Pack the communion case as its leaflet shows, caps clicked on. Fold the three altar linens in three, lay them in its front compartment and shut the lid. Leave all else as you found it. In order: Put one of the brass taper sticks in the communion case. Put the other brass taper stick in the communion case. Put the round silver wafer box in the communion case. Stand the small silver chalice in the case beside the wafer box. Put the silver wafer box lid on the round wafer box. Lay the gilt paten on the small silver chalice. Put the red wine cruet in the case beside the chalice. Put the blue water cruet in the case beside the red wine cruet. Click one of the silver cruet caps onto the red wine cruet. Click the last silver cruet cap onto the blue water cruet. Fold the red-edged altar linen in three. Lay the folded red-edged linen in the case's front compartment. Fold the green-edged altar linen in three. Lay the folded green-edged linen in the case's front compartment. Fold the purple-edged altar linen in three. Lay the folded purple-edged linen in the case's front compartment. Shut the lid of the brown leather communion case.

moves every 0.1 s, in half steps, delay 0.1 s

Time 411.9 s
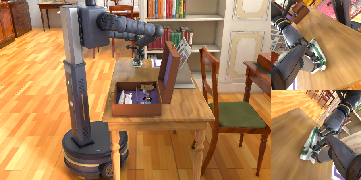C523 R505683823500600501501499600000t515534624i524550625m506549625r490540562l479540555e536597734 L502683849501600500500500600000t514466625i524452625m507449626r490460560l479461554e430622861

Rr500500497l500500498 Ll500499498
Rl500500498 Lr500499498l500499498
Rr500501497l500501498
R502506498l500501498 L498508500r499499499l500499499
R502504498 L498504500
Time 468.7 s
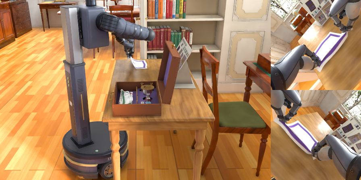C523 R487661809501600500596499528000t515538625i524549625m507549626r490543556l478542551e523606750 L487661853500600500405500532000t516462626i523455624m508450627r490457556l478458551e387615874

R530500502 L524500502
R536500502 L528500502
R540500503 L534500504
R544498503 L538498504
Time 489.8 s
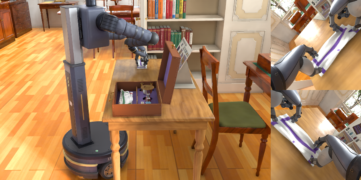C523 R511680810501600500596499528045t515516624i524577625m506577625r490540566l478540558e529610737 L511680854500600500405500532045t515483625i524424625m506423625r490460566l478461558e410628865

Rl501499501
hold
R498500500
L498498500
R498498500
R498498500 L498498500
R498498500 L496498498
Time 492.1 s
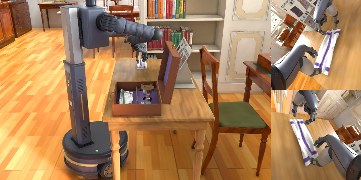C523 R510673811500600500574500568045t515516624i524577625m506577625r490540566l479539559e535600729 L510673853500600500428500570045t515483625i524423625m506423625r490460566l479461559e417624867

R502500502500472500500 L500500496500526500500
R502500502500474500500 L500500498500526500500
R502500502500474500500 L500500498500526500500
R502500502500472500500 L500500498500526500500
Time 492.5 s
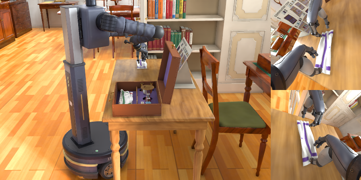C523 R510673811501600500558499581045t515516624i524577625m506577625r490540566l479539559e537597726 L510673852500600500444501583045t515483625i524423625m506423625r490460566l479461559e422623866

R502500502500472500500e508478490 L502500498500526500500
R502502502500472500500 L502502496500528502500
R502504502500472500500 L500502498502528502500
R502504502500472502500 L500504498500526500500
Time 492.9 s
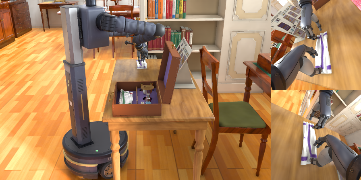C523 R511674812501600500539500592045t515516624i524577625m506577625r490540566l479539559e538593724 L510673852500600500462500593045t515483625i524423625m506423625r490460566l479461559e428621865

R502502500500472500500 L500504498500526500500
R502502502500472500500 L500502498500528500500
R502506502500474500500 L500504498500526500500
R502506502500476500500e502474508 L502506498500524500500
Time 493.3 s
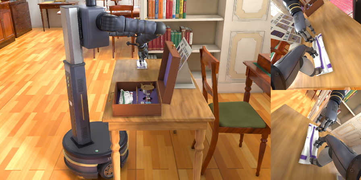C523 R511675812501600500518500598045t515516624i524577625m506577625r490540566l479539559e539590724 L510674851500600500482500598045t515483625i524423625m506423625r490460566l479461559e434620863

R500508500500480500500 L500508498500520500500
R500508502500484500500 L500510498500516500500
R498510500500488502500 L500512500502510500500
R500510500500492500500 L500510500502508500500
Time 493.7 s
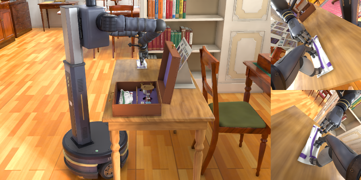C523 R511676812501600500504500600045t515516624i524577625m506577625r490540566l479539559e539586726 L511676851500600500496500600045t515483625i524423625m506423625r490460566l479461559e438619861

R500508500500494500500 L498508500500506500500
R500506500 L500506500500504500500
R500504500500498500500
hold
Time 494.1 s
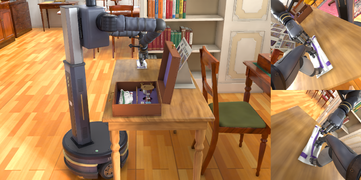C523 R512678812500600500500500600045t515516624i524577625m506577625r490540566l479539559e539586726 L511678851500600500500500600045t515483625i524423625m506423625r490460566l479461559e439619860

hold
hold
R500502500 L500504498
R502510502 L500510498
R502512504 L500514498
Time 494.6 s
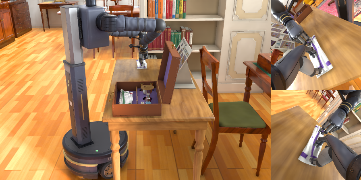C523 R511679812500600500500500600045t515516624i524577625m506577625r490540566l479539559e539587727 L511679851500600500500500600045t515483625i524423625m506423625r490460566l479461559e439620859

R500510504 L500512498
R500510502 L500512498
R502512502 L500514498
R502508502 L500514500
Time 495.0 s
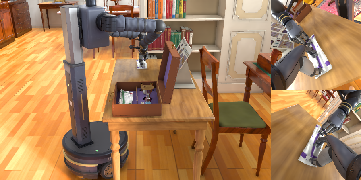C523 R512681813500600500500500600045t515516624i524577625m506577625r490540566l479539559e538589727 L511682851500600500500500600045t515483625i524423625m506423625r490460566l479461559e440620858

L500510500
R500502500 L500508500
R500504500 L500508500
R500506500
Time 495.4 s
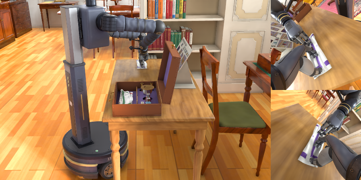C523 R512682813500600500500500600045t515516624i524577625m506577625r490540566l479539559e538590728 L511683850500600500500500600045t515483625i524423625m506423625r490460566l479461559e440621858

R500508500 Lt499500499
R500510500
R500510500 L500506500
Rt500501500
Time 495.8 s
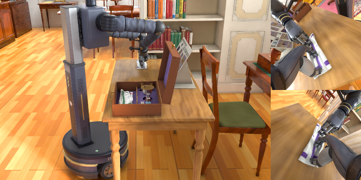C523 R512683813500600500500500600046t515516624i524577625m506577625r490540566l479539559e538590728 L511683850500600500500500600046t515484624i524423625m506423625r490460566l479461559e440621858

hold
R502510498
Rt501502500 Li499500500
hold
R502510500t501505500i500495500m500495500 Lt500495500i500505500m500505500
R502508502 L500506498
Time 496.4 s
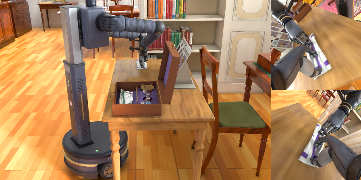C523 R512683813500600500500500600045t515516624i524576625m506576625r490540566l479539559e538590728 L511683850500600500500500600044t515483624i523424625m506424625r490460566l479461559e440621858

R502508504i500495500m500495500 L500506496
R500508506t500505500i500495500m500495500 L500508496t500497500i500505500m500504500
R500508506i500495500m500495500 L500508496t500497500i500505500m500504500
R502508506i499495500m500495500 L500508496t500497500i500505500m500504500
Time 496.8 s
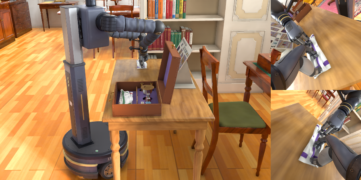C523 R512683814500600500500500600036t514518624i524569625m506569625r490540566l479539559e538590729 L511683849501600500500500600035t515480624i524429625m506430625r490460566l479461559e440621858

R502508506t501505500i499495500m500495500 L500508496t500496500i500505500m500504500
R500508506t501506500i500495500m500495500 L500508496i500505500m500504500
R500508506i500495500m500495500 L500510498t500496500i500505500m500504500
R502508506t501507500i500494500m500495500 L500510498t500496500i500505500m500504500
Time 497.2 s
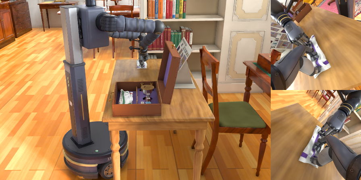C523 R512683815500600500500500600029t514520625i524564626m506563625r490540566l479539559e537590730 L511683848501600500500500600028t515477624i524434626m506435625r490460566l479461559e440622857

R502508506t501507500i500494500m500495500 L498510496t500496500i500506500m500505500
R502508508t501507500i500494500m500495500 L498510496t500495500i500506500m500505500
R502508508t500503500i500494500m500494500 L498510498i500506500m500505500
R500508506i500494500m500494500 L498510498t501495500i500506500m500505500
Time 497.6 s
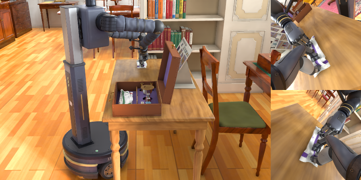C523 R512683817500600500500500600019t515523625i524557626m506557626r490540566l479539559e537590731 L511683847501600500500500600017t514473624i524441626m506441625r490460566l479461559e440622857

R500508506i500493499m500494499 L498510498t501495500i499506500m500505500
R502510506i500493498m500494499 L498510498t500495500i499507500m500505500
R502508506i500493498m500494499 L498510498t500494500i500507499m500505500
R502508506m500495500 L498510498t500493500i500508498m500505500
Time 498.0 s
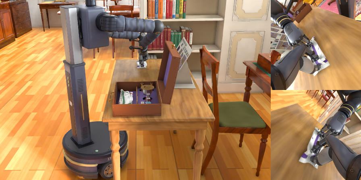C523 R512683818500600500500500600014t514521625i525549625m506550625r490540566l479539559e537590733 L511683845501600500500500600009t515471625i524447626m506446626r490460566l479461559e439622857

R502510506t501512498i499499500m500499499 L498510498t500497499m500506499
Rt502518497i498498499m499498498r500500497l500500498 Lm500506500
R502508500t502519496i498497499m499497497 Lt501491498i499502499m500502499
Rr500500497l501500497 Lt501486497i498503499m500502498r500499498l500499499
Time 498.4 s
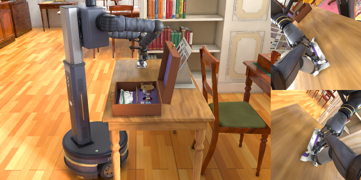C523 R512683819500600500500500600002t515531624i523548625m506548624r490540564l479539558e536590733 L511683845501600500500500600004t515470625i524452625m506451626r490460566l479461559e439623857

R502508500i499496499r500500497 L500508504t501483496i498504498m499503497r500500497l501500497
Rm500496499r500500497l501501497 Lr500500497l501500497
Rt501510498r500500497 Lr500500497l501500497
Ri499496498m500495498r500500497l500500498 Lr500500497
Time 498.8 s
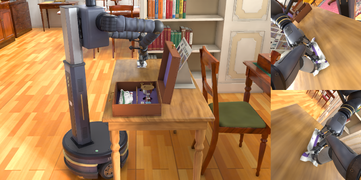C523 R512683819500600500500500600001t515531624i523547625m506548624r490540560l479540555e537590733 L511683845501600500500500600002t514467625i524450625m506449625r490460563l479461556e439623857

Rt501511497i499495498l500500498 Lm500505498r500500497l500500498
Rm499495498r500501497l500500498 Lr500500497l500500498
Ri498495498l500501498 Ll500499498
Rt501512497 Lr500499497l500499498
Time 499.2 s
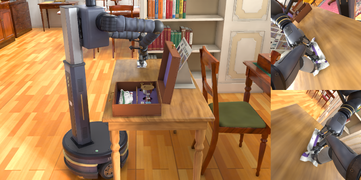C523 R512683819500600500500500600001t515532624i524547625m506547625r490541557l479540552e537590733 L511683845501600500500500600002t514467625i524450625m506449625r491460559l479461553e439623857

Rm500495498r499501499l500501499
Rl500501499 Lr499499498l500499499
Rr500502499 L498506502r499499499
R500500498 L498498502l500499499
R500492498 L500492502r500498499l500499499
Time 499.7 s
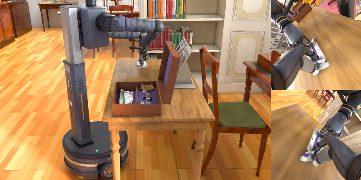C523 R512683819500600500500500600001t515532624i524547625m506547625r490543556l478541551e537590733 L511683845501600500500500600002t514467625i524450625m506449625r490459557l479459551e439623858

R502486500 L500486502
R500482500 L500480500
R500482498 L498480500
R500482498 L500482500
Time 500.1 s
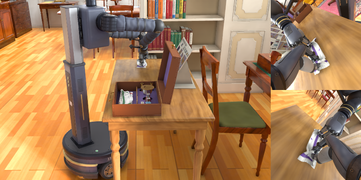C523 R512680819500600500500500600000t516532624i524548625m506547625r490543556l478541551e537587732 L511680845500600500500500600002t514466625i524450625m506449626r490457556l478458551e438622859

R500482500 L500482500
R500482500 L500482500i498506498
R500482500 L500482500
R500484498 L500484500
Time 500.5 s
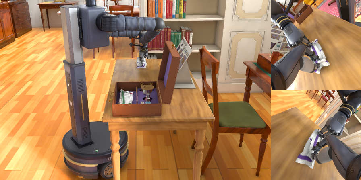C523 R512676819500600500500500600000t516532624i524548625m506547625r490543556l478541551e538584732 L511676845500600500500500600002t515466625i524450626m506449626r490457556l478458551e438621860

hold
R500498500m499494497
hold
hold
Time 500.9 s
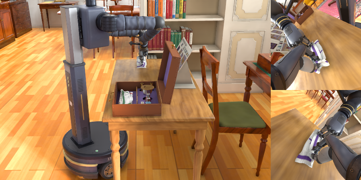C523 R512674819500600500500500600000t516532624i524548625m506547625r490543556l478541551e538583732 L511674845500600500500500600002t514466625i524450625m506449626r490457556l478458551e438620860

Li498506498
hold
hold
R498504500 L500502500t502486496i498506498
R498506500 L500506500m500506497
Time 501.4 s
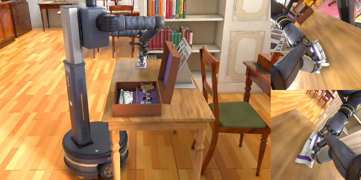C523 R512675819500600500500500600000t516532624i524548625m506547625r490543556l478541551e538583732 L511675845500600500500500600001t514466625i523451625m506449626r490457556l478458551e438620860

R498510500 L498512500
R500514500 L498516500
R500518498 L500518500i499506498
R498518498 L500520500
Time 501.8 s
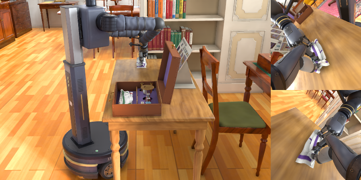C523 R512678819500600500500500600000t516532624i524548625m506547625r490543556l478541551e537586732 L511678845500600500500500600001t515466625i523451625m507449626r490457556l478458551e438621859

R498516498502500500500 L500520498
R498514498504500500500 L500516500
R500510498504500500500 L500510500
R500506498504500500500 L500508500
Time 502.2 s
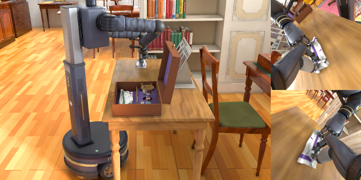C523 R511681818500600502500498600000t516532624i524548625m506547625r490543556l478541551e537590730 L511681845500600500500500600001t515466625i524451625m507449626r490457556l478458551e438622858

R500504498 L500506500
hold
R500500500
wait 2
R500500496t500511497m499496497
R500500494t500504499i500504501m500505500r500499502l500500502
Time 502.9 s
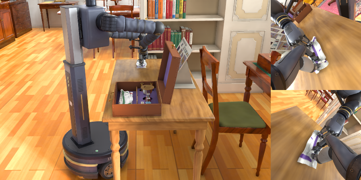C523 R511681818500600503500497600000t515532624i524548625m506547625r490543556l478541551e537591729 L511682845500600500500500600001t515466625i524451625m507449626r490457556l478458551e439623858

R500500494t500493500i501516502m501517500r500499504l500499503
R498500494t500487500i502523501m500520500r500498509l500499506
R498498494t500486501i501521500m500519500l500499504 Lm499506497
R500498494i499513499m500512500
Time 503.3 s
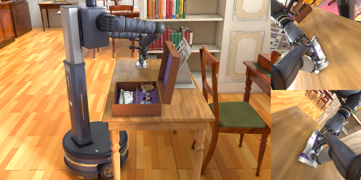C523 R511681817500600503500497600026t515524624i525566626m506565625r490541563l478540555e538592728 L511682845500600500500500600001t515466625i524451625m507449626r490457556l478458551e439623858

R502500494l500500502
R502500494r500500501
R500500494m500501500
Rl501499502
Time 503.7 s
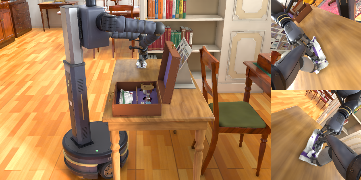C523 R511681816500600503500497600040t515519625i524574625m506574625r490541566l478540558e538592727 L511682845500600500500500600001t515466625i524451625m507449625r490457556l478458551e439623858

R498500496
R498498494
hold
hold
